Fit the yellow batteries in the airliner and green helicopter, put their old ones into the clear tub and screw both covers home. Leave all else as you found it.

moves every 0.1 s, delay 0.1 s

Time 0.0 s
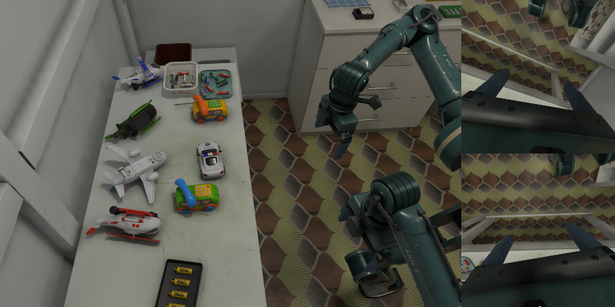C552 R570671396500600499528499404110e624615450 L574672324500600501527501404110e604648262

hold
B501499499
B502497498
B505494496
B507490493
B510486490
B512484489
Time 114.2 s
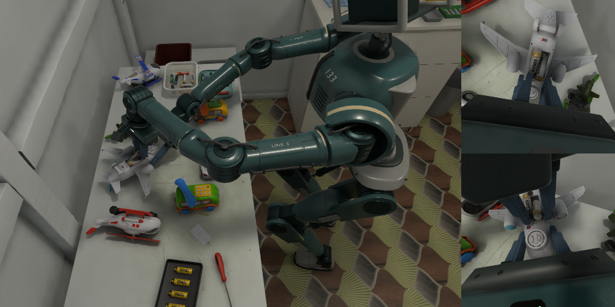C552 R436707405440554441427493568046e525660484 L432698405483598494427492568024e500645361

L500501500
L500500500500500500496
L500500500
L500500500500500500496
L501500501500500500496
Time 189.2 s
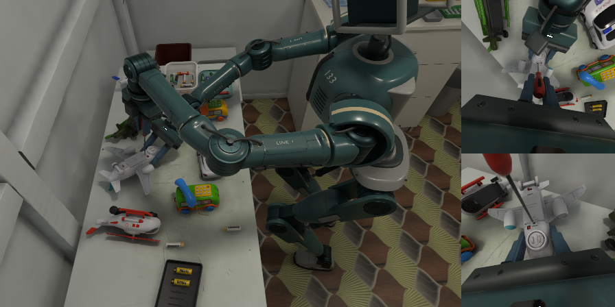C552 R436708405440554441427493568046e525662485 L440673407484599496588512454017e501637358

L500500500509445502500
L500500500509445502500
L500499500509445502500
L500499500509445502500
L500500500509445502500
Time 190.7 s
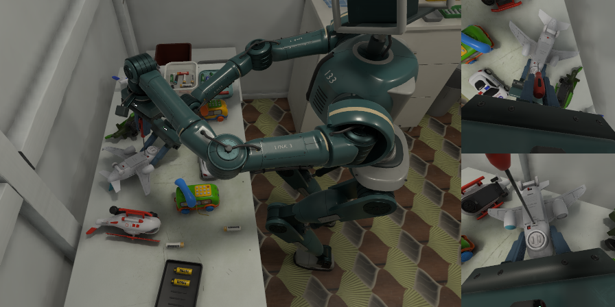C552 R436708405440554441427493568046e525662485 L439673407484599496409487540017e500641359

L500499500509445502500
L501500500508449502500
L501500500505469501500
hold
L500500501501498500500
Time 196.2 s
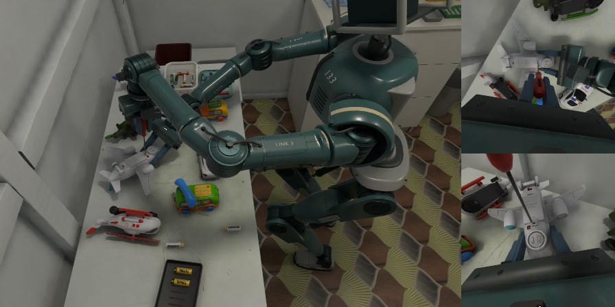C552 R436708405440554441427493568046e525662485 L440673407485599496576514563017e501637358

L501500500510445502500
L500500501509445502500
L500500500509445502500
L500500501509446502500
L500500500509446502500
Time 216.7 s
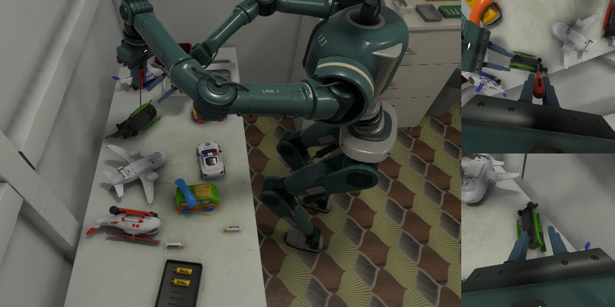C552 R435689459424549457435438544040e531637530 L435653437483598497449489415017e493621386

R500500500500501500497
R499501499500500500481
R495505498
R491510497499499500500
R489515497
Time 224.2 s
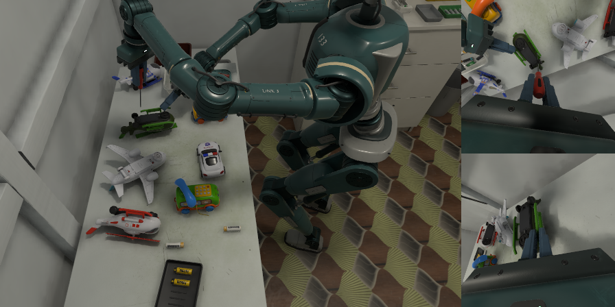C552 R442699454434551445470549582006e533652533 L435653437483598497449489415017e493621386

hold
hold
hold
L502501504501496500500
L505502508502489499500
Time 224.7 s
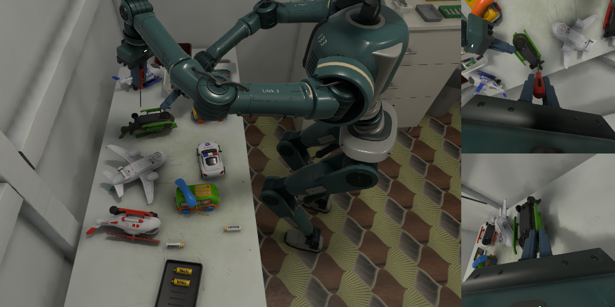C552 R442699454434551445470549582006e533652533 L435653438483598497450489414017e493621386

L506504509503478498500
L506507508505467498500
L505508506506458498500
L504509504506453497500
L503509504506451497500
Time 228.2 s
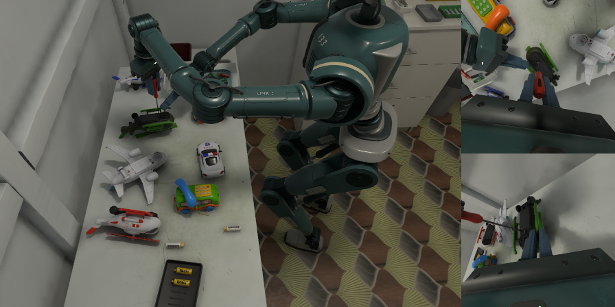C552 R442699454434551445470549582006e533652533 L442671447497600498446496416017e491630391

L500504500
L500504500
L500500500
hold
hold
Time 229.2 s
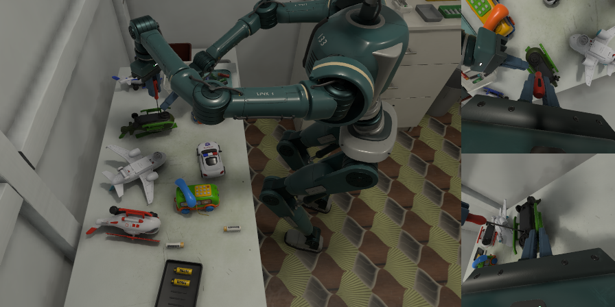C552 R442699454434551445470549582006e533652533 L442672447497600497446496416017e491630391

L500504500501477500500
L500504500502455500500
L500504500502445501500
L500504500502444501500
L499504500503444501500
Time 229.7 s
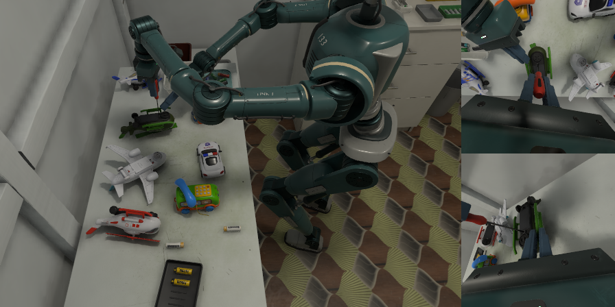C552 R442699454434551445470549582006e533651533 L442672447496600497499497400017e491630391

L499504500503444501500
L499504500503444501500
L500504500502444501500
L500504500502443501500
L500504499503443501500
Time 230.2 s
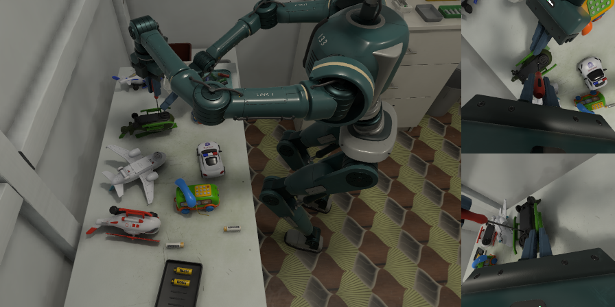C552 R442699454434551445470549582006e533652533 L441672447496600498587502451017e491631391

L500504499503444501500
L500504500502444501500
L500504500502444501500
L500504500502444501500
L500504499502443501500
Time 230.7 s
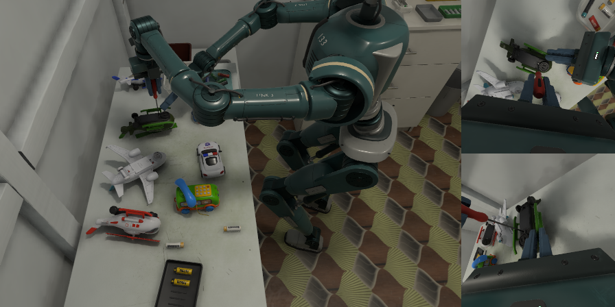C552 R442699454434551445470549582006e533652533 L442672447496600498585505553017e491632391

L500504499502443501500
L500504499503444501500
L500504499502444500500
L500504500502444500500e500499501
L500504500502444501500
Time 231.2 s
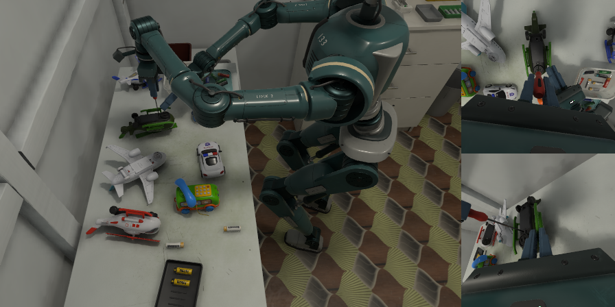C552 R442699454434551445470549582006e533652533 L441672447496600497484502599017e491632391

L500504500502443501500
L500504500502443501500
L500504500502444501500
L500504500503444501500
L500504500503444501500
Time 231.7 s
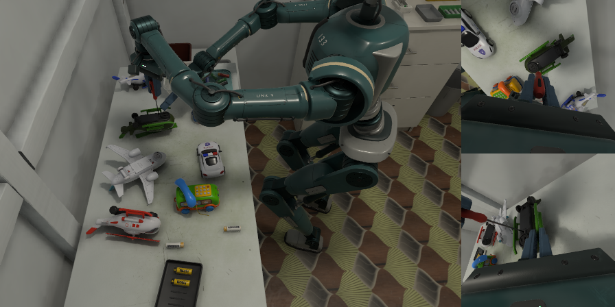C552 R442699454434551445470549582006e533652533 L442672447496600497406497533017e491633391

L500503500502447500500
L500498500501467500500
L500494500500493500500
L500493500500522499500
L500497500499544499500
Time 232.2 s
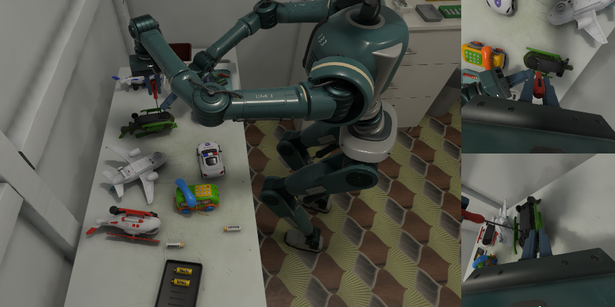C552 R442699454434551445470549582006e533652533 L442671447497600497403496475017e491632392

L500499500498553499500
L500500500497555499500
L500500500497556499500
L500500500498556499500
L500500500498555499500
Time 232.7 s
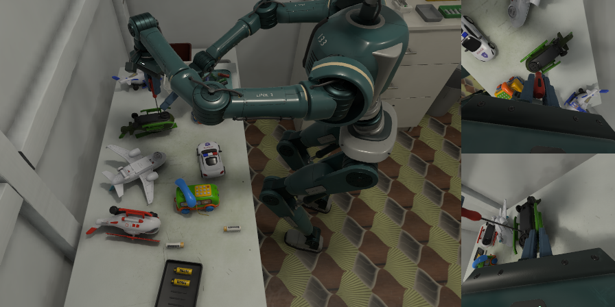C552 R442699454434551445470549582006e533652533 L442670447497600497425500566017e491632392

L500500500498556499500
L500500500498556499500
L500500500498555499500
L500500500498555499500
L499500500498556499500
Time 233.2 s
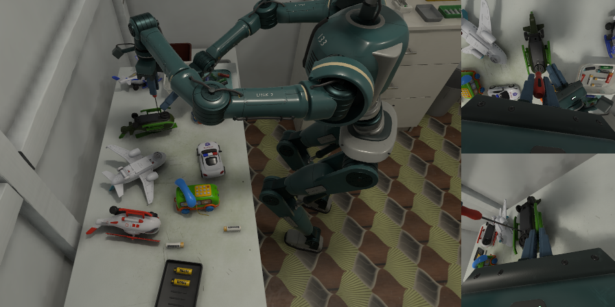C552 R442699454434551445470549582006e533652533 L442670447496600497531504595017e491631391

L499500500498556499500
L500500500498556499500
L500500500498556499500
L500500500498556499500
L500500500497555499500
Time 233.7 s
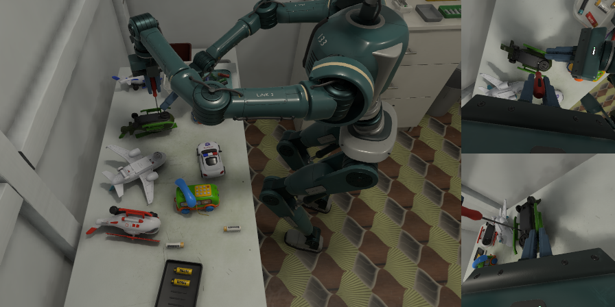C552 R442699454434551445470549582006e533652533 L441670447496600498598504517017e491631391

L500500500497555499500
L500500501498556498500
L500500501498555498500
L500500500498555499500
L501500500498556499500
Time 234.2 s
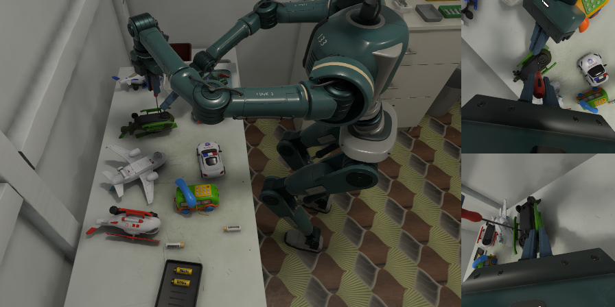C552 R442699454434551445470549582006e533652533 L441670447497600498571501429017e491630392

L501500500498556499500
L500500500498555499500
L500499500498555499500
L500499500498552499500
L500500500498532500500
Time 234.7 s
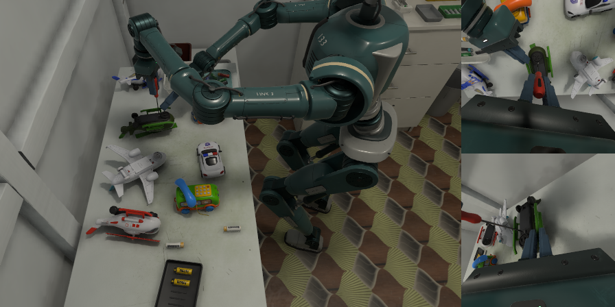C552 R442699454434551445470550582006e533652533 L442670447497600498472497404017e491630392

L500500500499511500500
hold
hold
L500502500
L499505500
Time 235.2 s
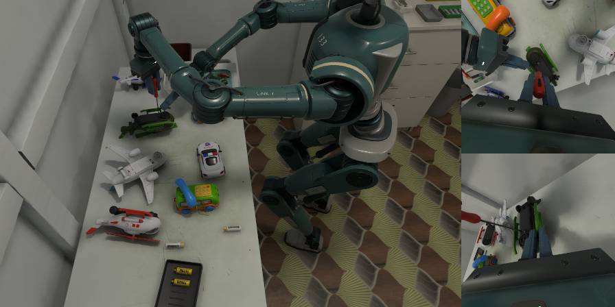C552 R442699454434551445470550582006e533652533 L442670447497600497446496416017e491630392

L499507499
L500507499500496500500
L500505499501477501500
L500504500502455501500
L500504499502445501500
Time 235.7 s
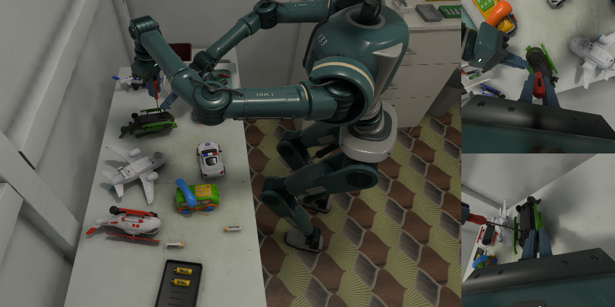C552 R442699454434551445470549582006e533652533 L442672447496600498468497405017e491631391

L500504499502444501500
L500504499502444501500
L500504499502444500500e500499500
L500504499502444500500
L500504499502444501500
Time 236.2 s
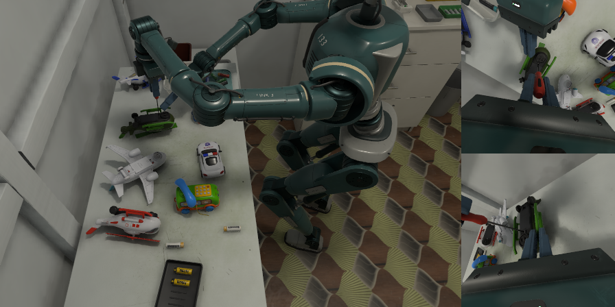C552 R442699454434551445470549582006e533652533 L442672447496600498559500419017e491631391

L500504499501443501500
L500504499501443500500
L501504499502444500500
L501504499502444501500
L501504499501443500500
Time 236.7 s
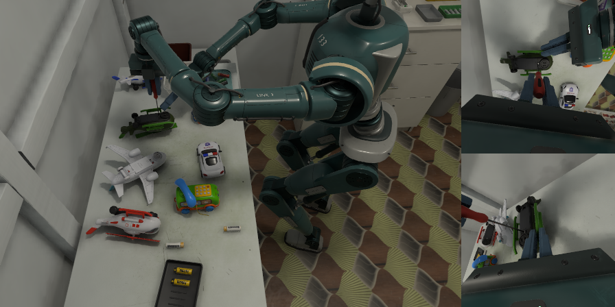C552 R442699454434551445470549582006e533652533 L442672447496600498597504523017e491632391

L501504499501443500500
L501504499502443500500
L501504499502444500500
L501504500502444500500
L501504500502444500500
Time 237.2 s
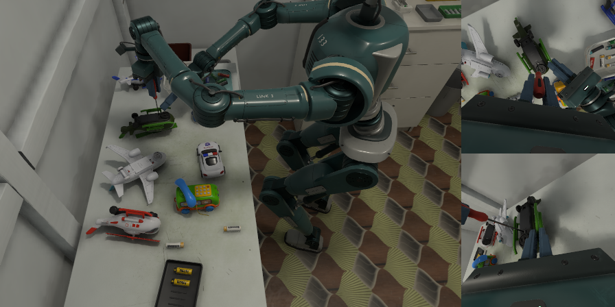C552 R442699454434551445470549582006e533652533 L442672447496600498526503597017e491632391

L501504500502443500500
L501504500502443500500
L500504500502443500500
L500504500502444500500
L500504500502443500500
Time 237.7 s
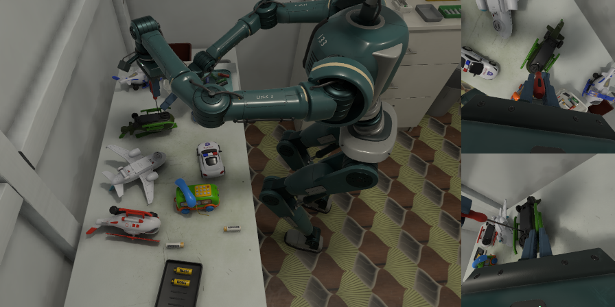C552 R442699454434551445470549582006e533652533 L442672447496600498435499576017e491633391

L500504500502443500500
L500504500502444500500
L500503500502448500500
L500499500501467500500
L501494501500493500500
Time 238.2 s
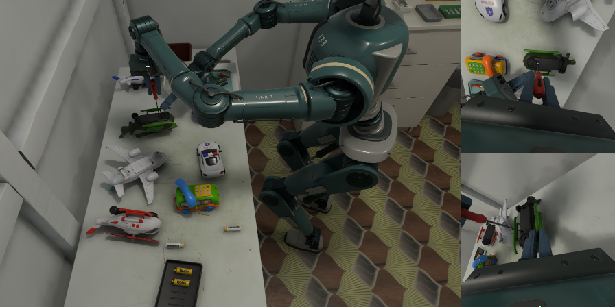C552 R442699454434551445470549582006e533652533 L442672447497600497402496481017e491634392

L501493501500522499500
L500497500499544499500
L500500499498553499500
L500500500498556499500
L500500500498556499500
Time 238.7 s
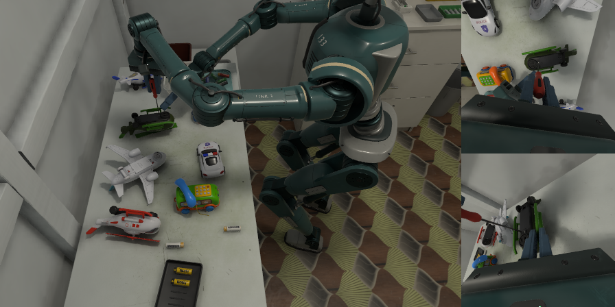C552 R442699454434551445470549582006e533652533 L442670447497600498407498538017e491633392

L500500500498556499500
L501500500498555499500
L501500500498555499500
L500500500498556499500
L500499499498556499500
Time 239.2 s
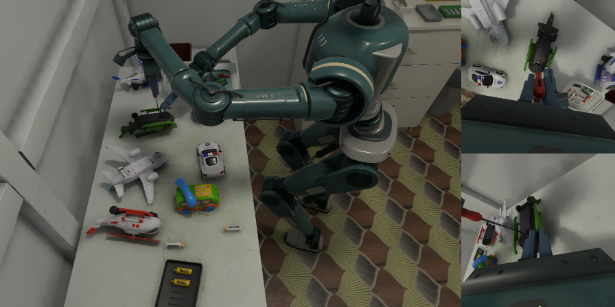C552 R442699454434551445470549582006e533652533 L442670447497600497489502599017e491632392

L500500499498556499500
L500500500498555499500
L499500500498556498500
L499500500498556498500
L500500500498555499500
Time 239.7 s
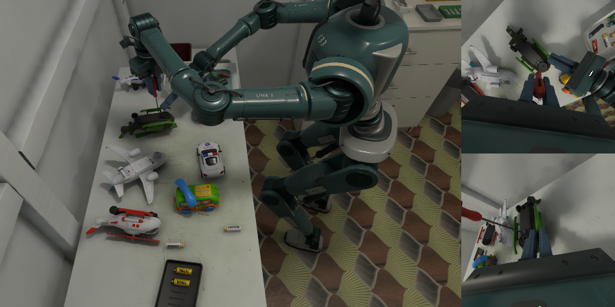C552 R442699454434551445470549582006e533652533 L442670447497600497576504565017e491631392

L500500500498555499500
L499500500498556499500
L499500500498556499500
L500500500498555498500
L500500500498555498500
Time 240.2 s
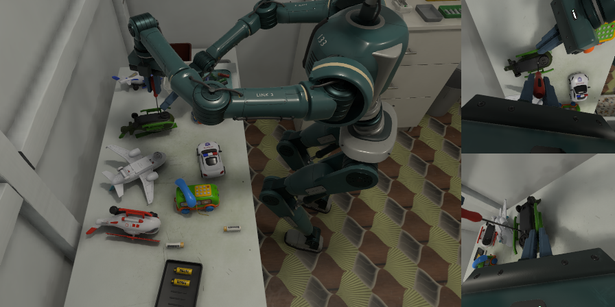C552 R442699454434551445470550582006e533652533 L442670447496600497589502455017e491631392

L500500501498556499500
L500500500498556499500
L500500500498556499500
L500500500498556498500
L500500501498556498500
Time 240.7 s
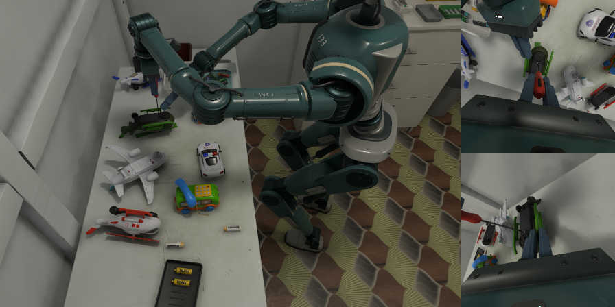C552 R442699454434551445470549582006e533652533 L442670447497600497503497400017e491631392

L500500501498551499500
L500500500499532500500
hold
hold
L500500500500500500500
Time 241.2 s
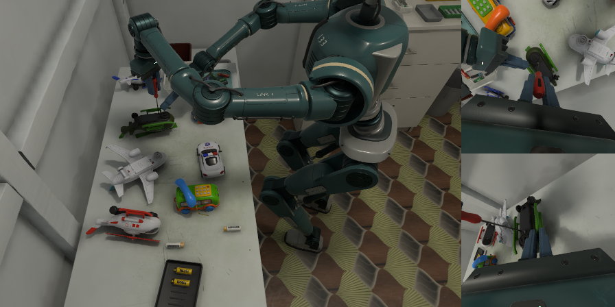C552 R442699454434551445470549582006e533652533 L442670447497600497446496416017e491630392

hold
L500502500
L500504500
L500506500
L500507500500496500500
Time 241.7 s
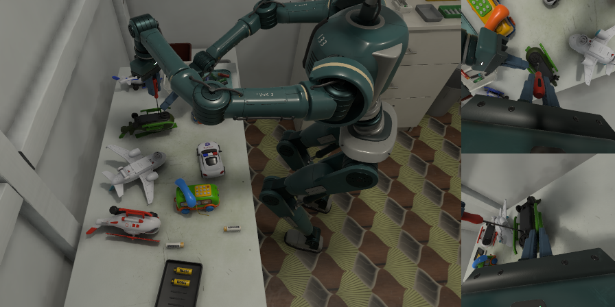C552 R442699454434551445470550582006e533652533 L442671447496600498446496416017e491631391

L500504500501477500500
L500504500502456500500e501499498
L500504500502446501500
L500504500502443501500
L499504499503444501500
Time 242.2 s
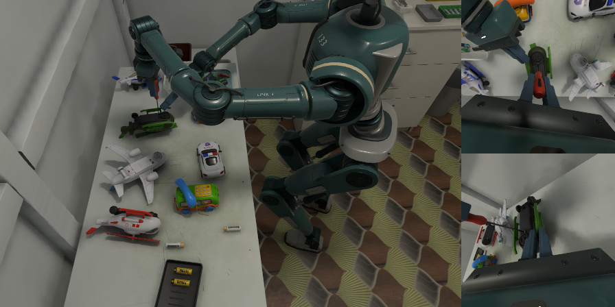C552 R442699454434551445470549582006e533652533 L442672447496600497509498400017e491631391

L500504499503444501500
L500504499502443501500
L500504500502443500500
L500504499502443500500
L500504499502444501500
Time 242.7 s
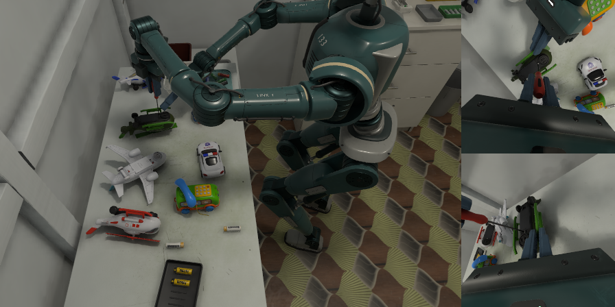C552 R442699454434551445470549582006e533652533 L442672447496600498587502451017e491631391

L501504499502444501500
L500504499502444501500
L500504500502444500500
L500504500502444500500
L501504500502443500500
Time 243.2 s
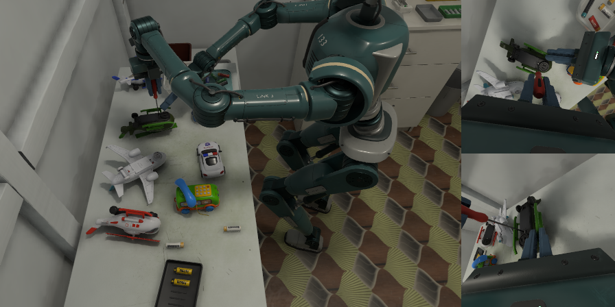C552 R442699454434551445470549582006e533652533 L442672447496600498585505553017e491632391

L501504500502443501500
L501504500502444500500
L500504500502444500500
L500504500502444500500
L501504500502444500500
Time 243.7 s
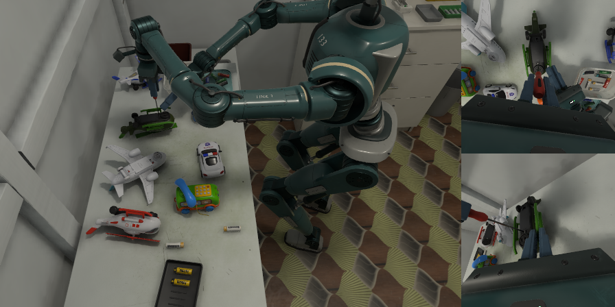C552 R442699454434551445470549582006e533652533 L442672447496600497483502599017e491633391

L501504500502443501500
L501504500502444500500
L500504500503444500500
L500504500502444500500
L500504500502443500500
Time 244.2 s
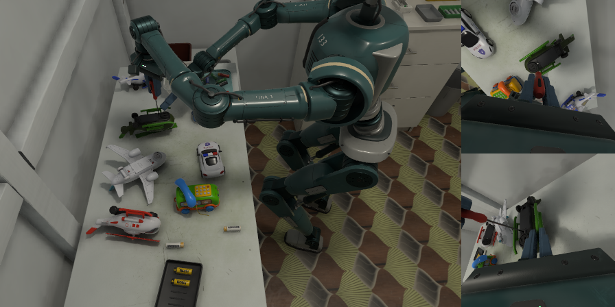C552 R442699454434551445470549582006e533652533 L442672447496600497405497532017e491634392

L500503500502447501500
L500498500501468500500
L500494500501493499500
L500494501500521499500
L501497500498544499500
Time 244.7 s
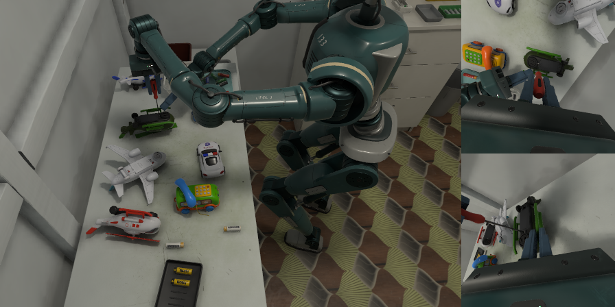C552 R442699454434551445470550582006e533652533 L442671447497600497403497475017e490634392

L501499500498554499500
L500500500498556499500
L500500499498555499500
L500500500498555499500
L500500500498556500500
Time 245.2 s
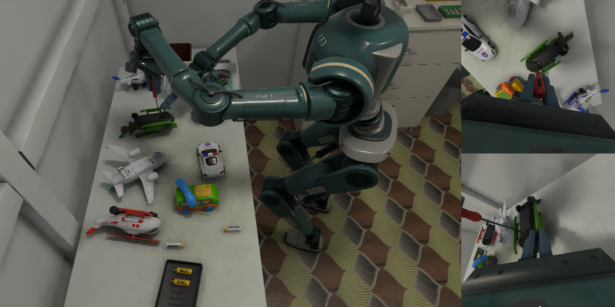C552 R442699454434551445470549582006e533652533 L442670447497600497432500573017e491633392

L500500500498556499500
L500500499498556499500
L500500500498556499500
L500500500498555499500
L500500500498555499500
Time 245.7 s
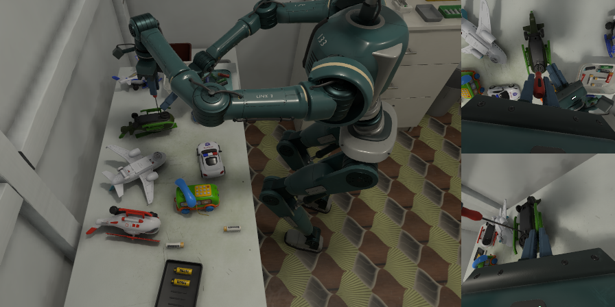C552 R442699454434551445470549582006e533652533 L442670447496600497522503598017e491632391

L500499500498556499500
L500499500498556499500
L499500500498556499500
L499501500498555499500
L500500500498555499500
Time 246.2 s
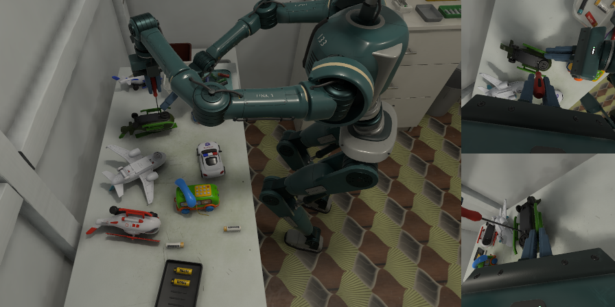C552 R442699454434551445470550582006e533652533 L442670447496600498598504517017e491632391

L500500500497556499500
L500500500497556499500
L500500500498555499500
L499500500498555499500
L499500500498556499500
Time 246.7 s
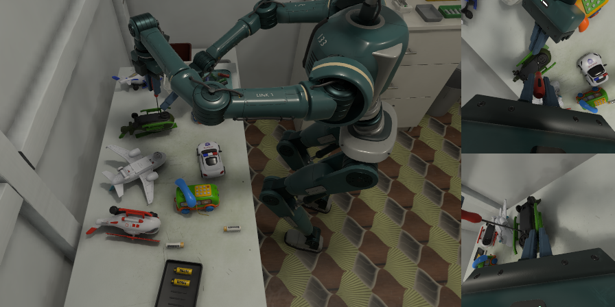C552 R442699454434551445470550582006e533652533 L442670447496600498571501429017e491631391

L500500501498556498500
L500500500497555498500
L500500500497556499500
L500500501498552499500
L500500500499532499500
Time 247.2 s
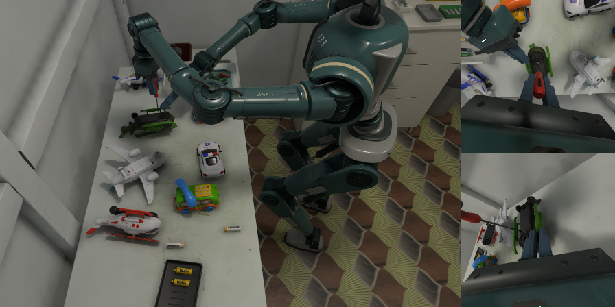C552 R442699454434551445470550582006e533652533 L442670447497600497462496408017e491631392

L500500500500511500500
hold
hold
L500502500
L500505500
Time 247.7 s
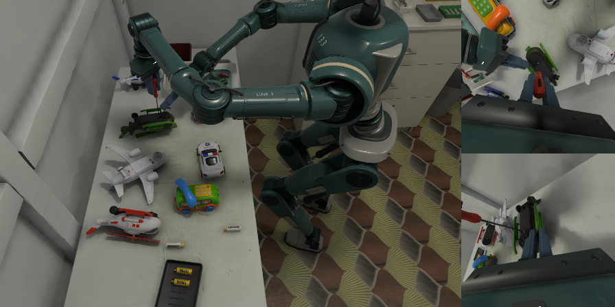C552 R442699454434551445470550582006e533652533 L441670447497600498446496416017e491631392

L500507500
L500507499500496500500
L500504500501476500500
L500504499502455500500
L500504499502446501500e499499500
